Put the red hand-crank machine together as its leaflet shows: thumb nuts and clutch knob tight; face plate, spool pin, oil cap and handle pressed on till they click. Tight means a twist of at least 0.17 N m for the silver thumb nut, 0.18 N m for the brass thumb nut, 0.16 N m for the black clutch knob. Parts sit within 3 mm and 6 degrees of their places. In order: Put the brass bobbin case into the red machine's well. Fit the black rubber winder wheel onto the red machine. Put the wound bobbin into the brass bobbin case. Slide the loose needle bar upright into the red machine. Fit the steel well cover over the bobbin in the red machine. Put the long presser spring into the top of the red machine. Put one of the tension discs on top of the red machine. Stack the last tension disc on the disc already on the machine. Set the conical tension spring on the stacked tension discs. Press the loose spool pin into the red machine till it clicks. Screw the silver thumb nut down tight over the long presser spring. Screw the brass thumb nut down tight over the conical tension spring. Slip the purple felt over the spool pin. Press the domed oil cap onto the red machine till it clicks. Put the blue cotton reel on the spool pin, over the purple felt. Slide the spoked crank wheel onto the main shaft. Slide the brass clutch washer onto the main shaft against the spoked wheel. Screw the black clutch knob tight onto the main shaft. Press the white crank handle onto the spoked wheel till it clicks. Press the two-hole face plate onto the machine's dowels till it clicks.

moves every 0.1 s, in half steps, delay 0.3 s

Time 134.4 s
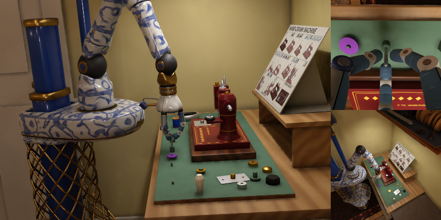C513 R498602585499600500552501585011t500487647i512507647m488507647e464469608

Rt500502499i498499499m502499499
Rt500504497i494497496m507496496
Rt500508495i488494492m512493492
Rt500511494i485492491m515492490
Ri486492491
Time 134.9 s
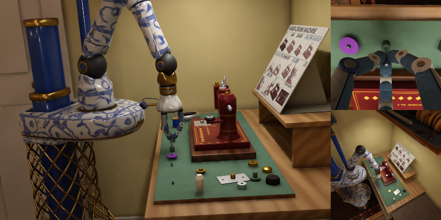C513 R498602585499600500552501585003t500491647i509505648m492505648e464469608

Rm514493491
R500496500
R500482500
R500464500
R500450502
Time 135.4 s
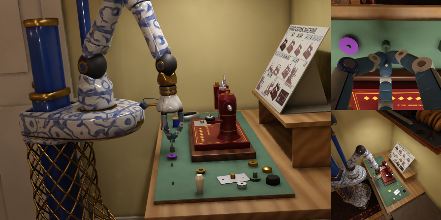C513 R498602585499600500552501585001t500492646i508504646m493504646e464469608

R506440501
R521426505
R536416509
R548412512
R558414512
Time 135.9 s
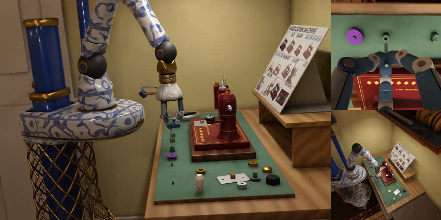C513 R498592585500600499552501585001t500492646i508504646m493504646e458464613

R565416515
R567422515502500500500
R571426516
R575430518
R581438519
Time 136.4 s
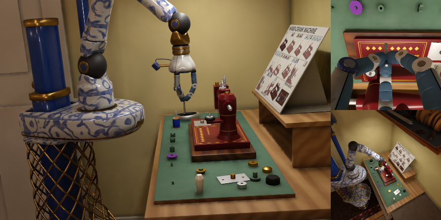C513 R513567588499600499552501585001t500492646i508504646m493504646e452461620

R585444518
R592456520
R594470521
R575492518e559532500
R552508513
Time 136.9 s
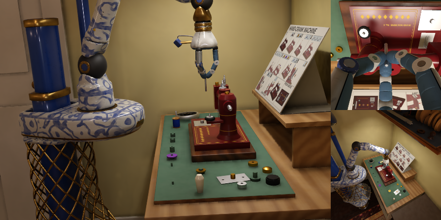C513 R534550593499600500553501585001t500492646i508504646m493504646e459463620

R527510508
hold
R502502500
hold
hold
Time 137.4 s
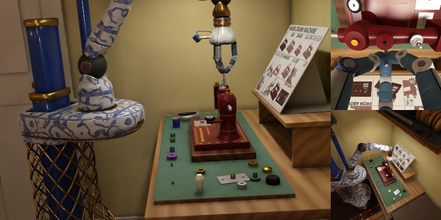C513 R548549596499600500553501585001t500492646i508504646m493504646e472470619

R500502498
R499506496502500502500
R501510496
R501510496
R500508498
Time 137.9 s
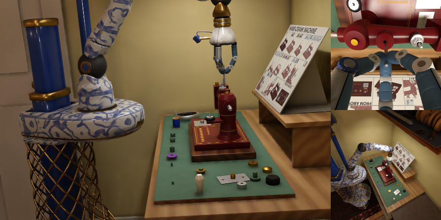C513 R548550596499600500553500585001t500492646i508504646m493504646e472470619

R498510500
R500510500
R500510500
R500510500m514494492
R500498500
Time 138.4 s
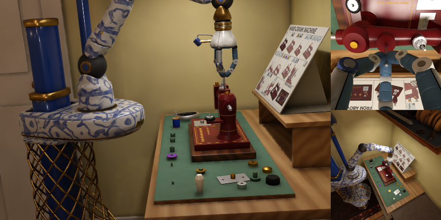C513 R548552596499600501553500585001t500492646i508504646m493504646e473471618

hold
hold
hold
hold
hold
R500502500
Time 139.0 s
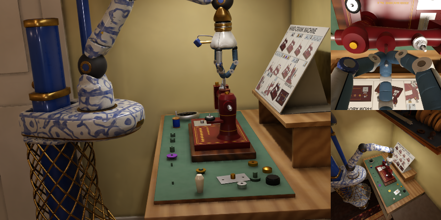C513 R548553596499600501553500585001t500492646i508504646m493504647e473471618

R500508500
R500512500
R500514500
R500516500
R500518500
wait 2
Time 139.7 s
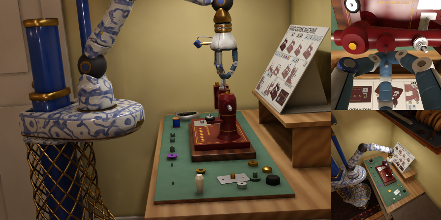C513 R548554596499600501553500585000t500492646i508504646m493504646e473472618

hold
R498500500
R498492500
R500492500
hold
hold
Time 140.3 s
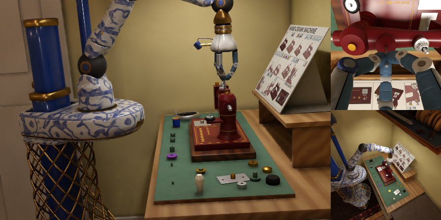C513 R548555596499600501553500585000t500492646i508504646m493504646e473472618

R500498500
hold
R498498500
Ri485493491m515494491
R500500500
hold
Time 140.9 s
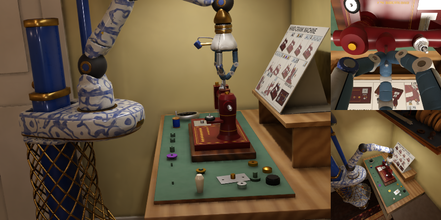C513 R549555596499600501553500585001t500492646i508504646m493504647e473472618

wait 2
Rt500508496i486493492m514494492
Rt500504498i493497496m507497496
Rt500499500i500500501m500500501
Ri501500500m499501500
Rt500498500i501501500m499501500
Rt500498500i502501499m498501499
Rt500497499i503502499m497502499
Rt500497500
Rm497502500
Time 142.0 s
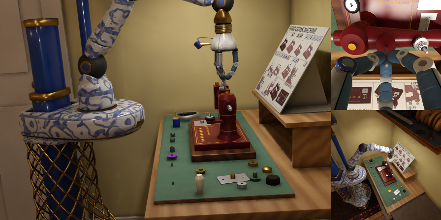C513 R549555596499600501553500585005t500490646i510505647m491505647e473472618

hold
Rt500499500
Rt500499500
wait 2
R500476500t500496500i503502500m497502500
R499456492t500490500i508505500m492504500
R498462456500490500500t500488500i510506500m490505500
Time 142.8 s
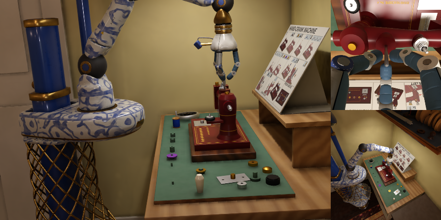C513 R549555596499600501553500585013t500486646i513507646m487507647e473472618

R497484418500480500500m492504500
R498504397500476500500
R496514398500476500500
R496528402498474498500
R497544406498474498500
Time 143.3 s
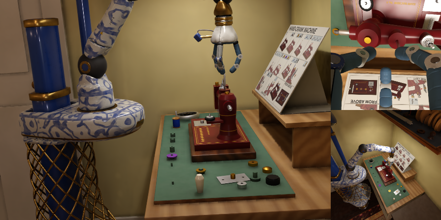C513 R548548590499600501548500588031t500476646i520512646m480511646e473473614

R496558414498474498500
R497568420500474498500
R496574430500476498500
R498580440498476498500
R498572460498480498500
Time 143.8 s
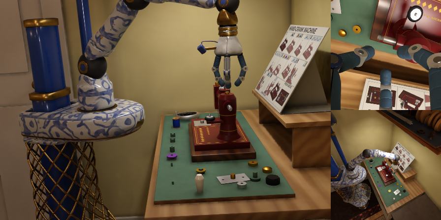C513 R547557561499600501524500597037t500473646i523513646m477513647e478482601

R499558478498484498500
R499532492
R500512500
R500500502
hold
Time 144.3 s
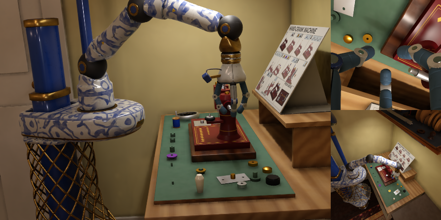C513 R546576548499600501504500600037t500473646i523513646m477513647e481492591

hold
R500500500
B501497500
B505487500
B510473500
B515461499
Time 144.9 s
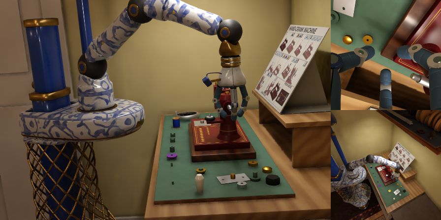C513 R546577548500600500503500600037t500473646i523513646m477513647e481492591

B519452499
B521447500
B521445500
B521447499
B518454498
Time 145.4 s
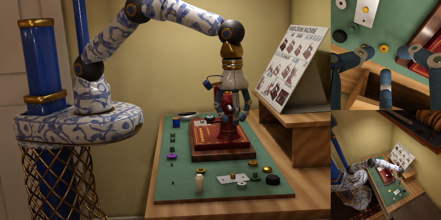C513 R545577531499600500504500600037t500473646i523513646m477513647e480492574

B513466500
B508480501
hold
hold
hold
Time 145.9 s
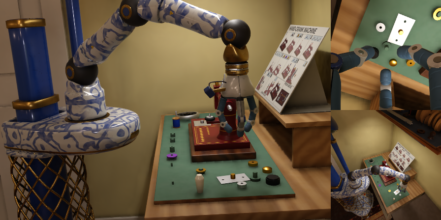C513 R543577505500600500504500600037t500473646i523513646m477513647e479494545

hold
hold
hold
hold
hold
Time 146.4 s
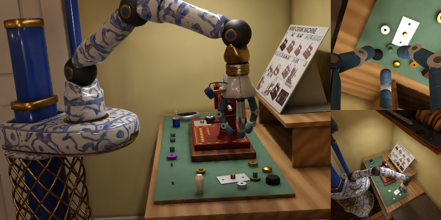C513 R544577502500600500504500600037t500473646i523513646m477513647e479494543

R503520495
R503542495
R503568494
R503586494
R503596494
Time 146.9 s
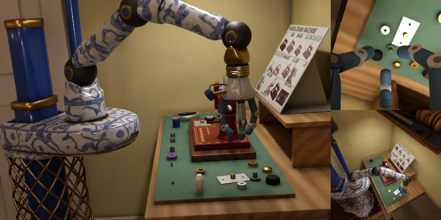C513 R544579502500600500504500600037t500473646i523513646m477513647e480495543

R503594495
R503578495500500500500
R503556495
R503530495
hold
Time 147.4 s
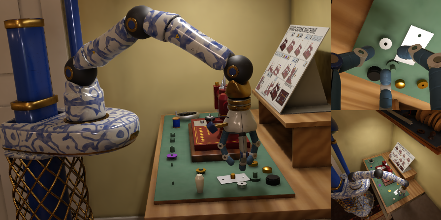C513 R544599502499600500504500600037t500473646i523513646m477513647e483504540

hold
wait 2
R503504495
R505506493
R505508491
hold
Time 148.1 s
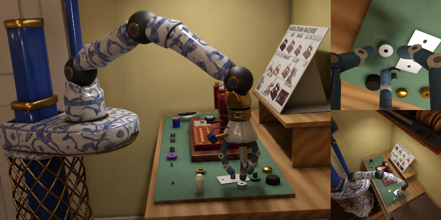C513 R544606502499600500504500600037t500473646i523513646m477513647e484507539

hold
R504502497
hold
R504510497
R502526500
R502538502500498500500
R502540500
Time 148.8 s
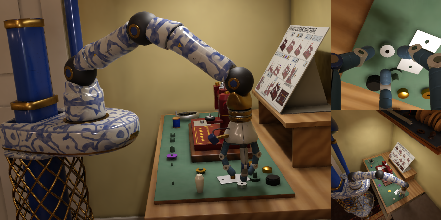C513 R544607501499600500504500600037t500473646i523513646m477513647e485508538

R502532498
R503518495
hold
hold
hold
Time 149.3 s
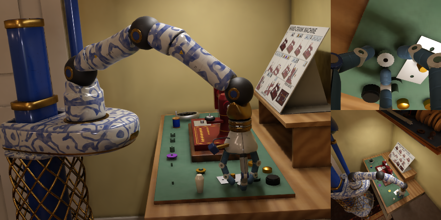C513 R544614502499600500503500600037t500473646i523513646m477513647e486512538

Rt500501500i499499500m501499500
Rt500504500i497498500m504498500
hold
Rt500504500i497498500m504498500
Rt500504500i497498500m504497500
Rt500504500i497498500m504497500
Rt500504501i497498501m505497500
Rt500504500i497498500m505497499
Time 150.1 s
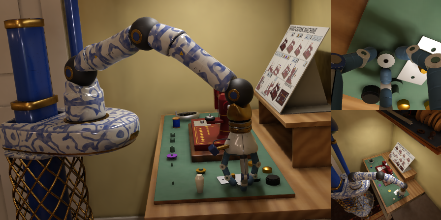C513 R544614502500600500503500600031t500477646i520512646m479512647e486512537

Rt500499500i496498500m506497499
Ri500500499m506497500
Rt500503499i497498499m503498499
Rt500508497i492496496m508496496
Rt500512496i487493494m512494493
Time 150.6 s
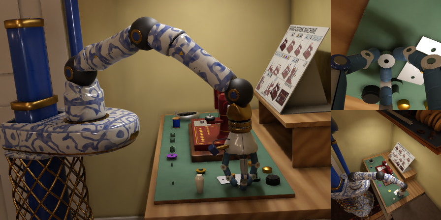C513 R544614502500600500503500600022t500482647i517510647m483510647e486512537

Ri487492494m513493493
hold
Rt500509496i487493494
hold
hold
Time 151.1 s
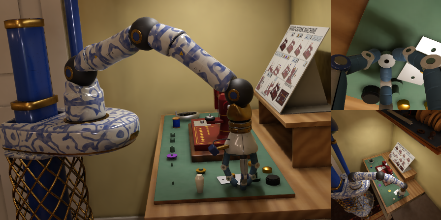C513 R544614502500600500503500600020t500483646i516509646m485509646e486512537

R501488504
R494470515500496502500
R485450540500492500500
R477440564502488500500
R470434577502486502500
R469434581500484502500
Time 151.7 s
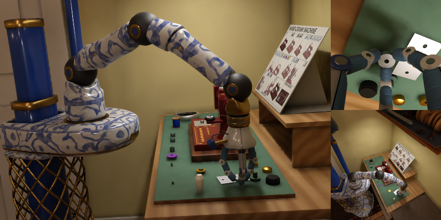C513 R542610505499600500501500600019t500483646i516509646m485509646e485508539

R471436583500482502500
R471434585502482502500
R473436584502484502500
R476436586502484502500
R480436590502482502500
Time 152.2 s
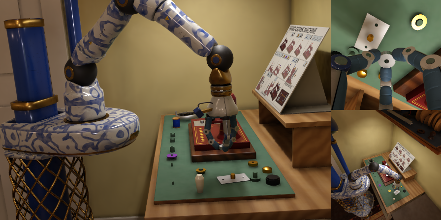C513 R535592526500600499487501599019t500483646i516509646m485509646e476485550

R482436589502482502500
R486438591502482502500
R489440592502484502500i486493493m512495494
R493442594502484502500
R497444593502482502500
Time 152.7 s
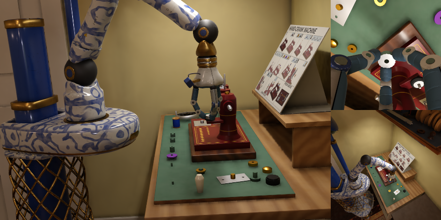C513 R528574550500600499472501596019t500483646i516509646m485509646e464470564

R503446596502482502500
R510450598502482502500
R518454600502482502500
R526458599500482502500
R538466596500482502500
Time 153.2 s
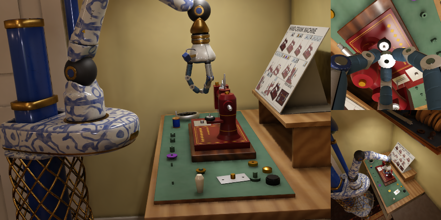C513 R527559575500600500458500591019t500483646i516510646m485509646e455462576

R547474594502484500500
R551480594504484499500e553522533
R556480595502484500500
R555482593502484500500
R555486589502486500500
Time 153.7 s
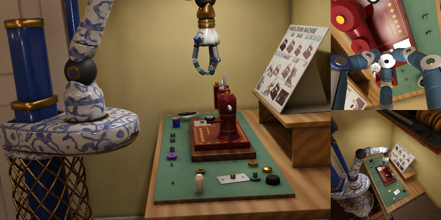C513 R537549602499600499444500583019t500483646i516510646m485509646e459464582

R552502586502486500500
R547522574502488500500
R528544545
R510552513
R499536496
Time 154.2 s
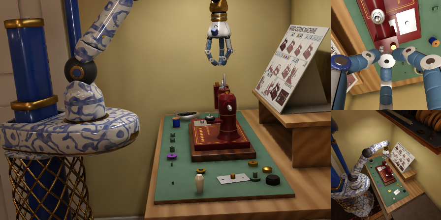C513 R551546627498600500433499574019t500483646i516510646m485509646e476473590

R499516494500500498500
Ri486494493
hold
hold
hold
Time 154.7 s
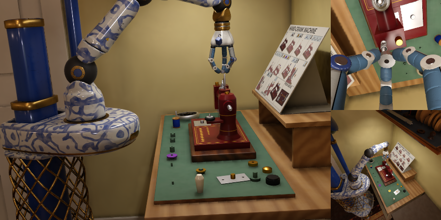C513 R553554631499600500432499573019t500483646i516510646m485509646e481478593

hold
R499502496
hold
Rm512496495
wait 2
R501504496
R505506493
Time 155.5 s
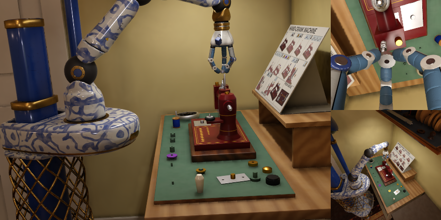C513 R553554631499600500432500573020t500484646i516510646m484510647e481477593

R507508493
R507510493
R505512495
R503514495
R501514496
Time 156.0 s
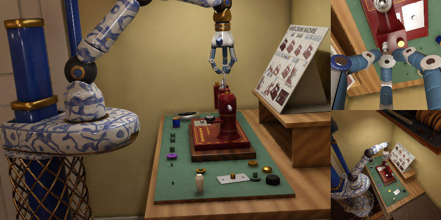C513 R554555630499600500432500573020t500484646i516510646m484510647e481478592

R499512496
R499512496
R501514496
R501512496
hold
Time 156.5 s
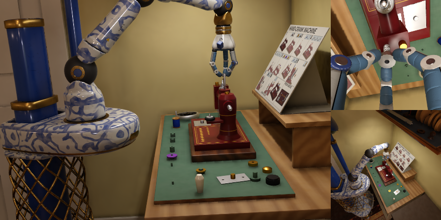C513 R554557630499600500432500573020t500484646i516510646m484510647e482479592

R499502496
hold
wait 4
R502502498500544500500t499510495i483492491m515494493
R500502498500588500500t499511495
R500504498500606500500t499511495m516493492
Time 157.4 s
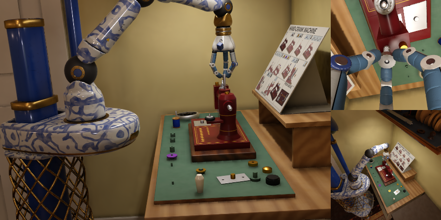C513 R554558630499600500432500573020t500484646i516510646m484510647e482479592

R500504498500608500500t499511495
R500504498500608500500
R500504498500606500500
R502504500500606500500
R502504500500608500500
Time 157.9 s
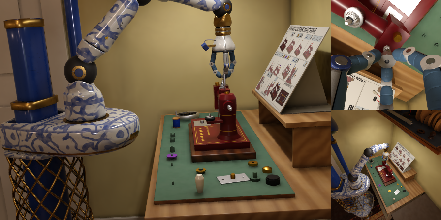C513 R554558630500600500506500600019t500484646i516510646m485510647e481478596

R502504498500608500500
R502504498500608500500
R502504498500608500500
R504504497500608500500
R504504497500606500500
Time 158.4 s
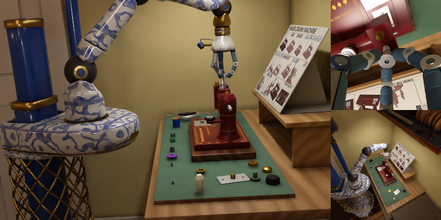C513 R553558630500600499587500550019t500484646i516510646m485510647e479477601

R504504497500608500500
R504504497500608500500t499511495m513493494
R503506495500608500500i482494490
R503506495500608500500t499511495m514493493
R503506495500608500500t499511495m516493492
